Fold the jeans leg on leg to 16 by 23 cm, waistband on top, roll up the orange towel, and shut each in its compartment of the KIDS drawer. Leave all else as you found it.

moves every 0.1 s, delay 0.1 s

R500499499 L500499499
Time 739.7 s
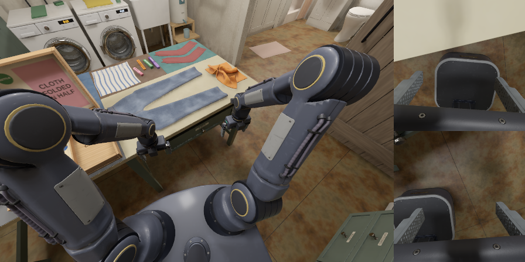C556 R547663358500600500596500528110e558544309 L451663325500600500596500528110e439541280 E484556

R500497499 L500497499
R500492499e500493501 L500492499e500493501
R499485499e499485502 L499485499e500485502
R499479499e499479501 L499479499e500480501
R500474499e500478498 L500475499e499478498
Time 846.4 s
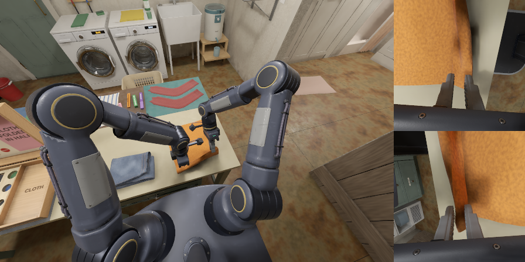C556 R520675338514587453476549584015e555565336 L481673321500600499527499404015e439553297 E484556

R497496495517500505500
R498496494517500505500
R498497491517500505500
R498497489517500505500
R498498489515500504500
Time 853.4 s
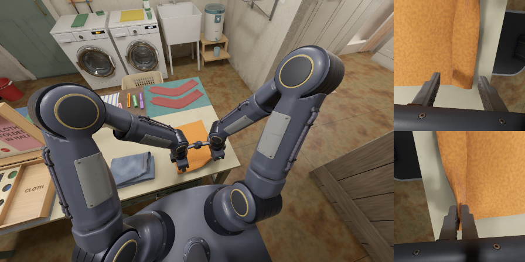C556 R520676329500600499472501596006e554548318 L481676319501600500527500404058e441553298 E484556

R507512490 L498512497
R505512491 L498512497
R502510494 L499510498
R501507496 L500506499
hold
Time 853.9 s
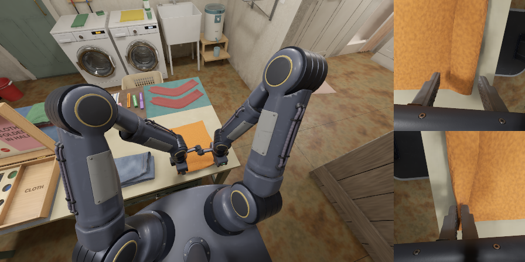C556 R524683325500600499472500596006e549550322 L480682317501600500527500404058e444556301 E484556

L500500499501500500500
hold
hold
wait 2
R500500500
hold
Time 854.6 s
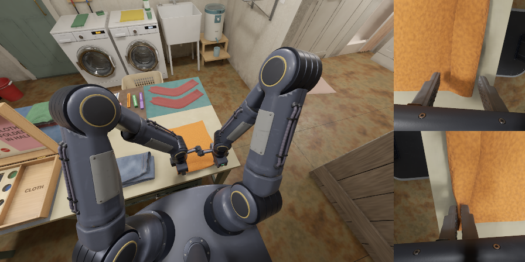C556 R524684324500600499472500596006e548550322 L480683317501600500527500404058e445556301 E484556

hold
R499500499500500500540
R499500499500500500540
R500500499501500500540
R500499499501500500540
R500499499500500500540
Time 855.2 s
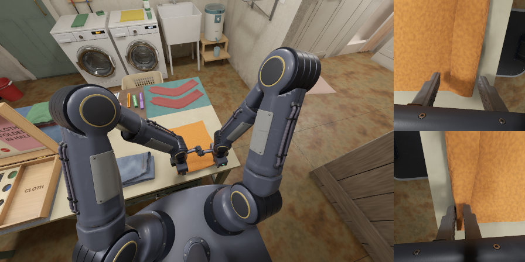C556 R524684325500600500472500596019e548551322 L480683317500600500528500404058e445556301 E484556

R500500499500500500532
R500500499
hold
hold
R499499502
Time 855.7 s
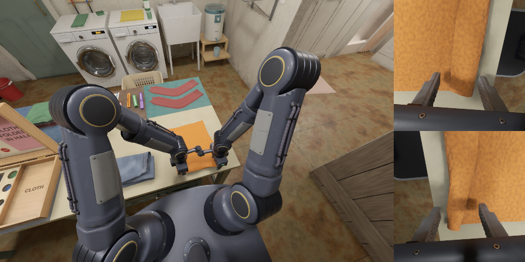C556 R524684325500600500472500596058e547550322 L480683317500600500528500404058e445556301 E484556

R498499506 L501499499
R497498508 L503498499
R496496508 L505498499499499501500
R496493506 L507497500
R494490502 L509496501500500500500
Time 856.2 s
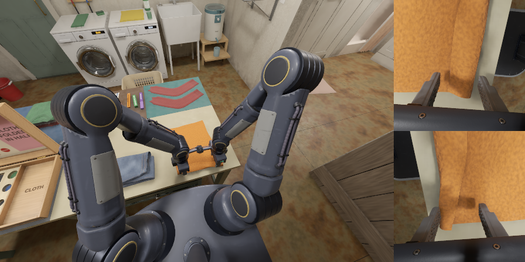C556 R523683328500600500472500596058e550551323 L482682317500600500528500404058e446556301 E484556

R492491498 L508496501
R491497497 L506498500
R491502497 L504500500
R492504497 L503500500
R495502497
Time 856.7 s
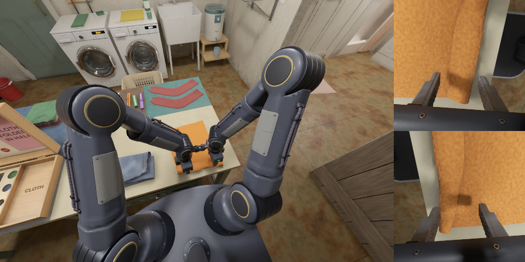C556 R518681328500600500472500596058e549550322 L485681318500600500528500404058e447556301 E484556

hold
hold
hold
R500500496500500500485 L500500499500500500492
R501500493 L500501497
R502500490 L501503496
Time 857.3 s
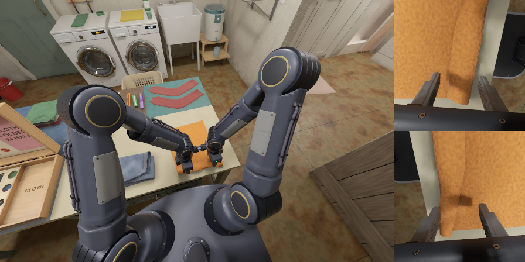C556 R518681327500600500472500596058e547550322 L486681318500600500528500404058e448556301 E484556

R503501489 L501504496
R502502492 L500505497
R501504496 L500506499
R500507498 L500507499
R500510499 L500507499
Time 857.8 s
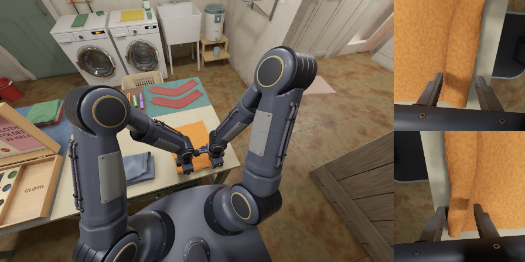C556 R519683324500600500472500596043e545550322 L486684317500600500528500404050e450557303 E484556

R500510499 L499506499
R500508498 L499504499
R500504498 L500502499
hold
hold
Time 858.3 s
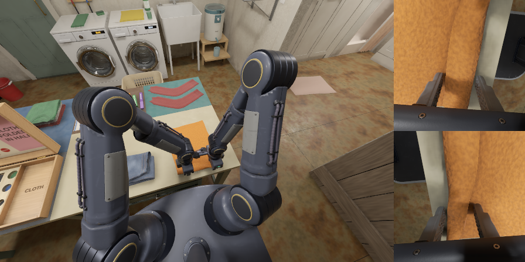C556 R519687323500600500472500596043e538552325 L486687317500600500528500404050e452559304 E484556

hold
R500500499500500500497 L500500498501500500497
R500500499501500500496 L500500498501500500496
R500500498501500500508e500501501 L500499497500500500508
Re503501502 L500499497
R500499499500500500497 L500500497500500500497
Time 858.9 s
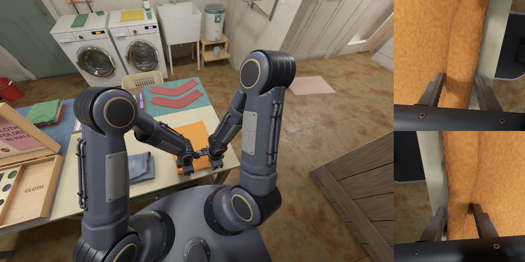C556 R519687323500600501472499596039e538552325 L486687317500600500528500404046e453559304 E484556

R500499499 L500500497
R500500498 L500499497
L500499497
R500500498500500499497 L500500497500500500497
hold
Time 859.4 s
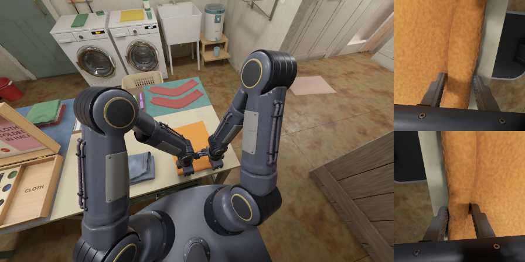C556 R519687323500600501472499596036e538553325 L486687316500600500528500404043e453559303 E484556

R500499498500500500497 L500499497500500500497
L501499497
R500500498500500500497 L501500497500500499497
L500500497
R500500498500500500497 L500499497500500500497
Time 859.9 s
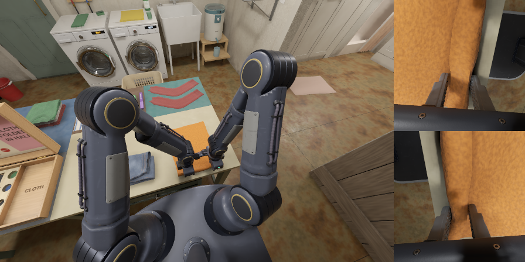C556 R519687322500600500472500596027e538553325 L487687315500600500528500404034e453558303 E484556

hold
R500499498500500500497 L501500498500500500497
L500500498
R500500498500500500497 L500500497500500500497
L500499497
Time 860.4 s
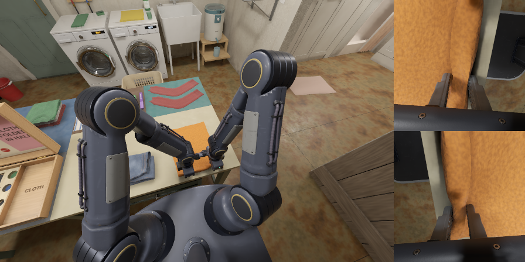C556 R519687322500600500472500596022e538552325 L487687314500600500528500404028e454558303 E484556

R500500499500500500497 L500499497500500500497
L500500497
R500500499500500500497 L501500497500500500497
hold
R500500499500500500497 L500499498500500500497
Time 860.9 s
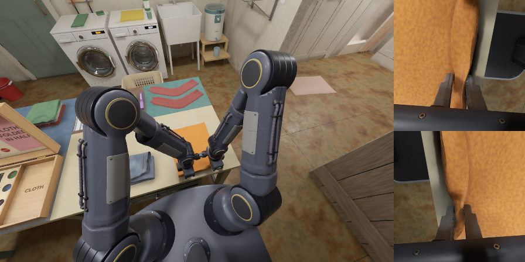C556 R519687322500600500472500596013e538552325 L487687313500600500528500404019e455558302 E484556

hold
L500500499501500500497
hold
L499500499500500500500
L499499499
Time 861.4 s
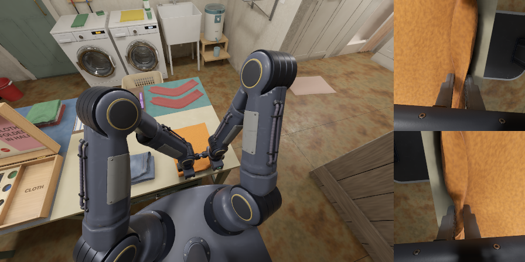C556 R519687322500600500472500596011e538553325 L487687313500600500528500404016e455558302 E484556

hold
hold
R500499499500500500495 L500500499500500500492
R500499499500500500495 L500500499500500500492
R499500499501500500495 L500500499500500500492
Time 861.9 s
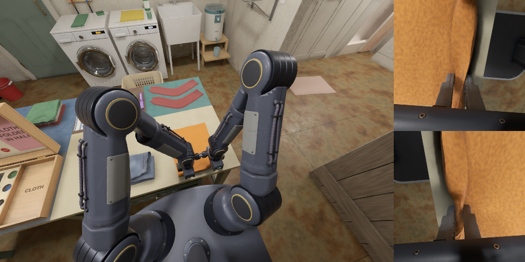C556 R519687322500600500472500596011e538552325 L487687313500600500528500404016e455558302 E484556

L500499499500500500494
L499500499500500500495
L499500499501500500495
L499500499501500500495
hold
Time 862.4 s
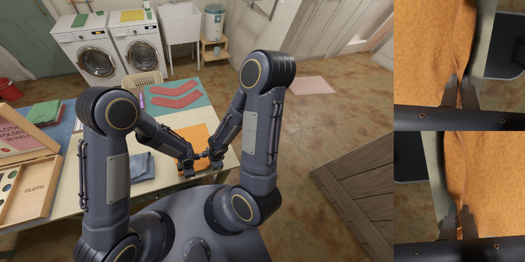C556 R519687322500600501472499596007e537552325 L488687313500600500528500404006e455558302 E484556

hold
hold
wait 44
R501500500499500499500 L499501498499500500500
R502499501497500498500e508502503 L498500499496500500500
R502498501494500497500e515504505 L498499499492500499500
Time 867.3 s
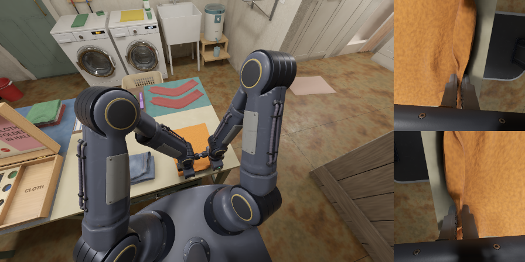C556 R519687322500600499472501596007e538553325 L488687313501600500528499404006e455558302 E484556

R501497501489500496500 L497499500488500497490
R501497501484500495500 L496498500485500496500
R500497502482501495500 L497498501483500496500
R500497502482501495500 L497499501482500496500
R500498502483500495500 L497499501482500496500
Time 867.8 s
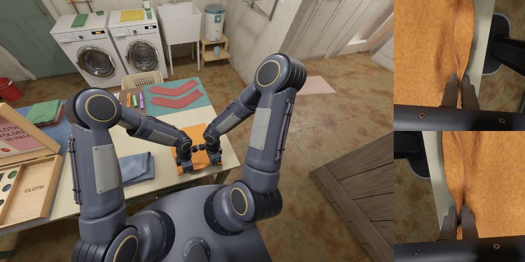C556 R519686323508597476473526593007e550559331 L487686314507597476527475407005e438566310 E484556

R500498502483500495500 L497498502482500496500
R500498503483500495500 L497498502482500495500
R499498503483500495500 L497499502483500495500
R499498503483500495500 L497499502483500495500
R500498503483500494500 L497499502482500495500
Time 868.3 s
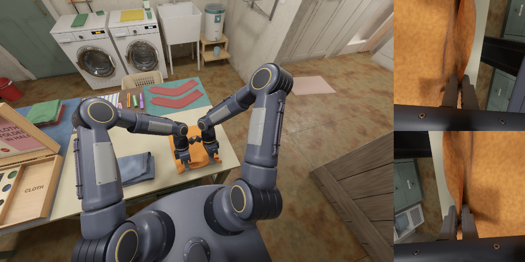C556 R519685325515584447477555580007e553570340 L487685316516584448523445419005e427581317 E484556

R500499503482500494500 L497499502482501495500
R500500504483500495500 L497499502483501496500
R500500503487500496500 L497500502486500497500
R501500502490499496500 L498500501489500497500
hold
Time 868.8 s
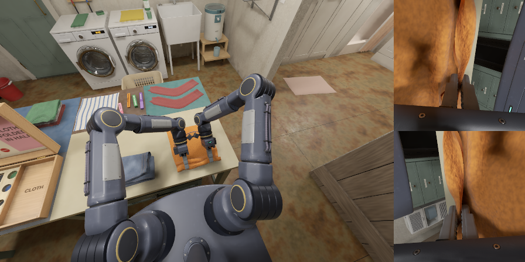C556 R518685327521564426482577562007e549584348 L486685318522564427518423438005e425597322 E484556

R501500500
R501500500500500500500
R501500500
hold
R501499499504500500500 L498499498502501502500
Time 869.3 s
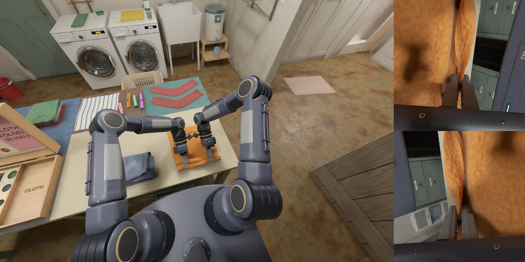C556 R518685327522562424483579559007e548586349 L486685318523562425517422440005e425599323 E484556

R502499498507500501500 L499498497506501503500
R502498496511500503500 L499497495511501504500
R502496496514500504500 L500496494514500505500
R502495496516500504500 L500496495515500505500e500473491
R502496496516499504500 L500496495516501505500
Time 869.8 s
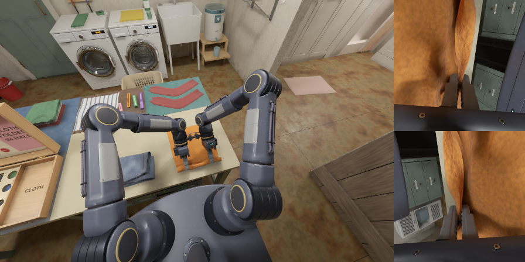C556 R518684326518575436479566572007e550579345 L487684316519575436521434428005e425591321 E484556

R502497496516499504500 L499497495515501505500
R502497495517500504500 L499497495516500506500
R502498495517500504500 L500497494516500506500
R502498495516500504500 L500498493516501505500
R503498494516500504500 L500498493516501505500
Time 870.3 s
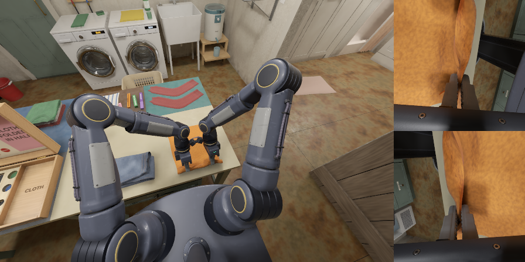C556 R519683324512591460475541587006e553565336 L487682314511591459525458413005e429576315 E484556

R503498493516500504500 L500498492517500505500
R503498493516500504500 L500498492517500505500
R502498494516500504500 L500498493516500506500
R502498496517500504500 L499498495516500506500
R501498498515500504500 L499499498514500505500
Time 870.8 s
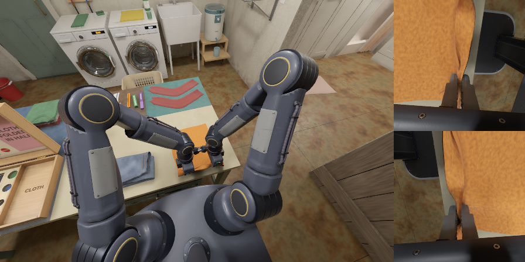C556 R520682321504599488473513595006e551554326 L488682311503599487527487405005e441561306 E484556

R499499503504500501500 L497500503504500502500
R498501508493500498500 L495501508494500499500
R497503513487500496500 L494503512487500497500
R497504511486500496500 L495504511486500496500
R497503508488500496500 L495504508488500497500
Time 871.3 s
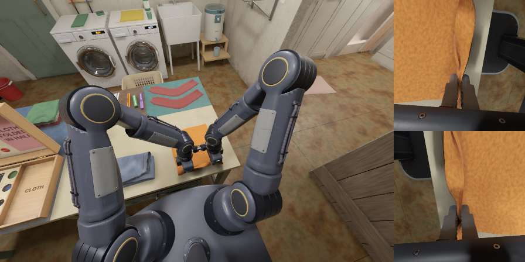C556 R519683324505599484473517595006e550554326 L487682315504599483527483405005e441562306 E484556

R498502505492500497500 L497503504491500498500
R500501502496500499500 L498502501
hold
R501500499 L499500498499500500500
R500500500500500499500 L498500498
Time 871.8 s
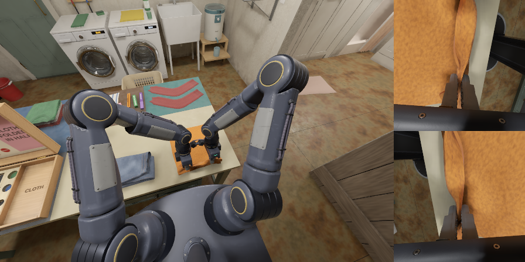C556 R518684326507596474473527592006e552560332 L486684317507596474526473407005e434569312 E484556

hold
hold
hold
R501499499500500500530 L499499498500500500531
hold
hold
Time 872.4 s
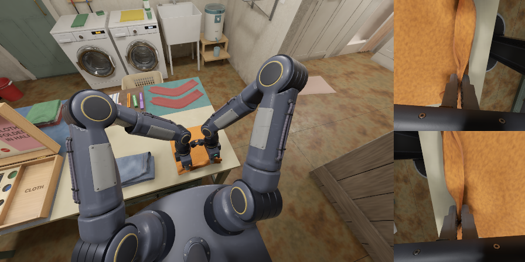C556 R518684326508596474473527592006e552560332 L486684317507596474526473408005e434569312 E484556

L498500499499500501500
L499500499
hold
hold
R499499500502500500500 L499499500503500500500
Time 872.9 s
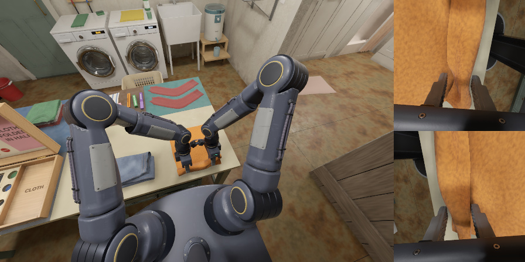C556 R518684326508596474473528592036e552560332 L486684317507596473527472408036e434569312 E484556

R499499502505500501500 L499499502506500501500
R498499505509500503500 L498499505509500502500
R497499508511500503500 L498499508511500503500
R496499510511499503500 L496500511512499503500
R495500513511499503500 L495500514511499503500
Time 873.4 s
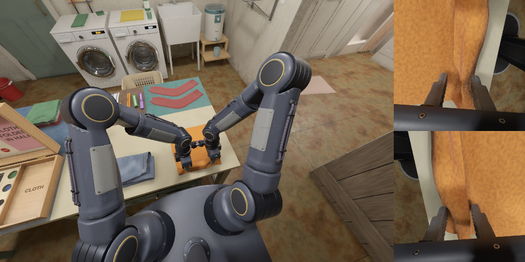C556 R517684330504599486473514595036e551557329 L485684320503599486527486405036e438565309 E484556

R495500515510500503500 L495500515509500503500
R495500515508500503500 L495500515507501502500
R495500515 L495500515505500501500
R496499513 L495499513
R497497509 L497497508
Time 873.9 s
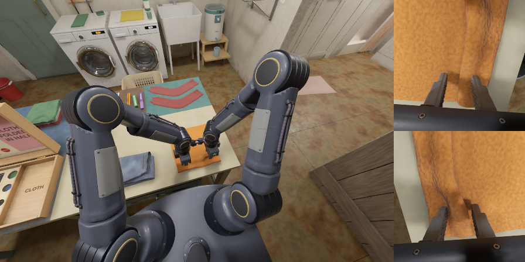C556 R515684338500600499472501596036e547554327 L483684328500600500528500404036e443561306 E484556

R498495504 L499495504
R499490501 L499490501
R500486500 L499486500
R500485499 L499485499
R500489498 L500489498
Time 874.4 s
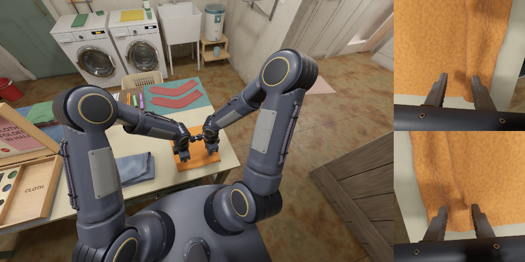C556 R515679340500600499472501596036e550553325 L482679330500600500528500404036e440560305 E484556

R499493499 L500493499
hold
hold
L500500499
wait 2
L500500499
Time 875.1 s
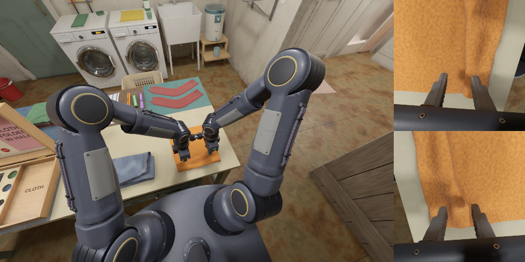C556 R514677340500600499472501596036e552552323 L482677330500600499528500404036e439559304 E484556

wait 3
R503500497501501500540
R506500495501501500540
R508501493500500500540
R510502492500500500540
R510503492500500500540
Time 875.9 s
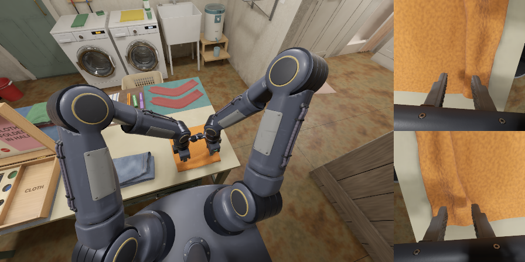C556 R517678338500600500472500596036e553551322 L482677330500600500528500404036e439559304 E484556

R508504494501500500540
R506505496501500499527
R503506497
R502507498500500500500
R501509499
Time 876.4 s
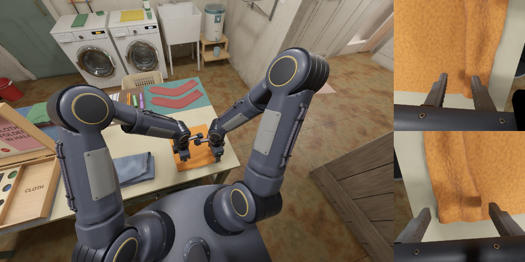C556 R521680336501600501472500596089e552551322 L482677330500600500528500404036e439559304 E484556

R501511499
R500511499
R500510499
R500507500
R500504500
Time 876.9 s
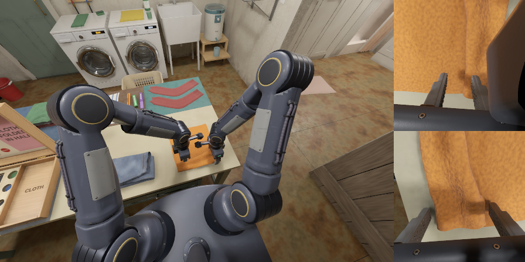C556 R521686336500600500472500596089e548554327 L482677330500600500528500404036e439559304 E484556

hold
hold
hold
R500499498500500500497
R500499497
hold
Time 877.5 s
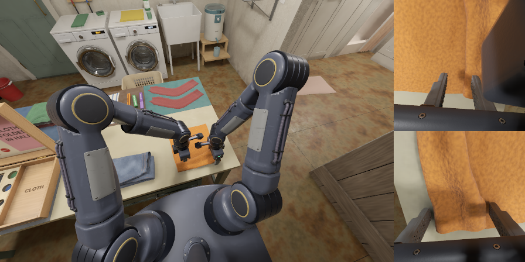C556 R521687336500600500472500596089e547555328 L482677330500600500528500404036e439559304 E484556

R500500497
R500500497500500500497
R500499497
R501499498500500500497
R501499497
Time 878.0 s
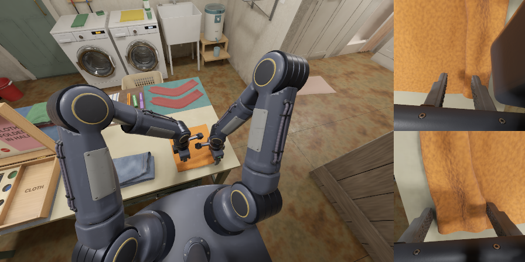C556 R521687335500600500473500596080e547555327 L482677330500600500528500404036e439559304 E484556

R500500497500500500497
R500500497
R500499497500500500497
R500499497
R500499497500500500497
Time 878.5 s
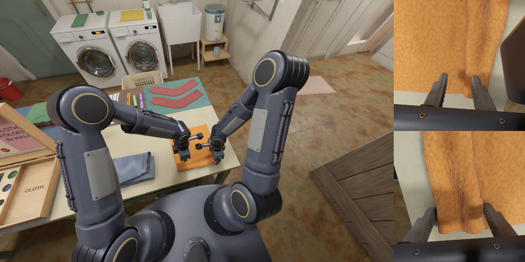C556 R522687334500600500473500596074e547554327 L482677330500600500528500404036e439559304 E484556

hold
R500500498500500500497
R500500497
R500499497500500500497
R500499497
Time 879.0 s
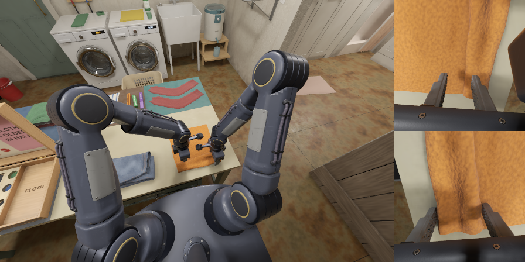C556 R522687333500600500473500596065e546554327 L482677330500600500528500404036e439559304 E484556

R501500497501500500497
hold
R500499498500500499497
R500499497
R500499497500500500497
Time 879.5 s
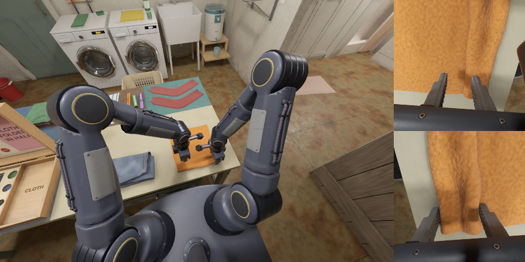C556 R522687332501600500473500596059e545554327 L482677330500600500528500404036e439559304 E484556

R500500497
R500500497500500500497
R500499497
R501499497500500500497
hold
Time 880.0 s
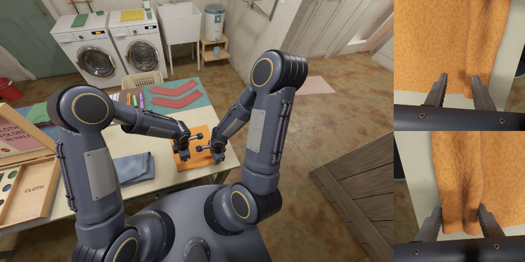C556 R522687331500600500472500596050e545554326 L482677330500600500528500404036e439559304 E484556

R500500498500500500497
R500500498
R500499497500500500497
R500499497
R500500497500500500497
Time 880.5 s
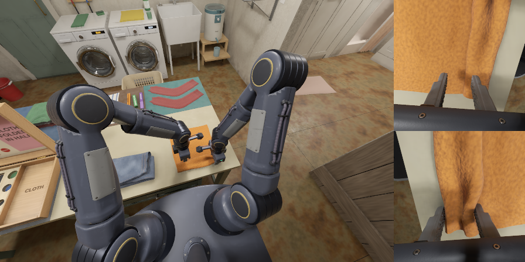C556 R523687331500600500473500596044e545553326 L482677330500600500528500404036e439559304 E484556

R501500497
R501499497500500500497
hold
R500500497501500500497
R500500497
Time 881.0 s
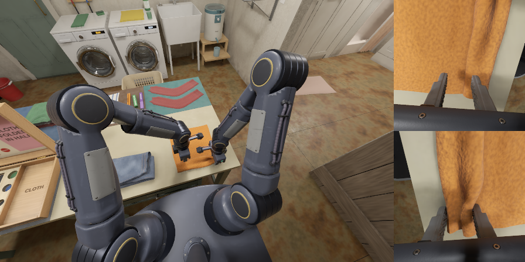C556 R523687330500600500473500596035e545553326 L482677330500600500528500404036e439559304 E484556

R500499497500500500497
hold
R500500498500500500497
R500500497
R500500497500500500497
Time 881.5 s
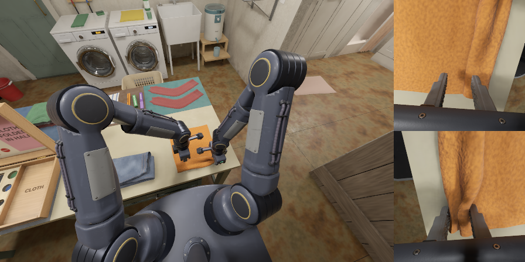C556 R523687329500600500472500596029e543553326 L482677330500600500528500404036e439559304 E484556

hold
R500499499500500500497
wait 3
R500500499500500500520
hold
hold
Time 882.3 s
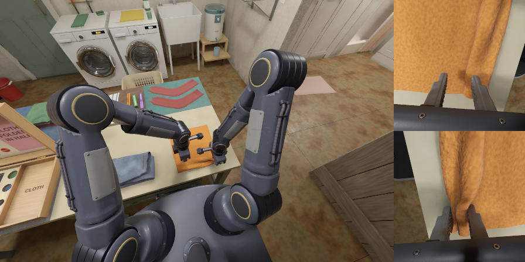C556 R523687329500600500472500596023e543553325 L482677330500600500528500404036e439559304 E484556

hold
hold
hold
R499499499
R498496500
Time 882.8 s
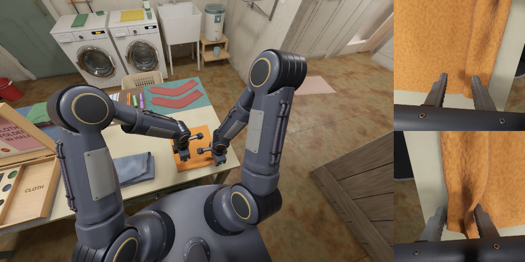C556 R523687329500600500473500596043e543553326 L482677330500600500528500404036e439559304 E484556

R498493501
R498492503
R497493506
R496495509
R496498510
